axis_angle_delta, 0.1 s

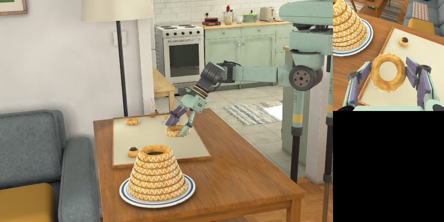R 802 -101 116, 62 -10 -78, -5 -99 9, 85. Base. Camera 1523 1100 614, -47 -83 -29, -86 51 -5

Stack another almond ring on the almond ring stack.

position: 3.4 3.2 2.9; rotation: 0.01 0.01 1.00 2.9; gripper: 8.3
base: 0.0 0.0 0.0
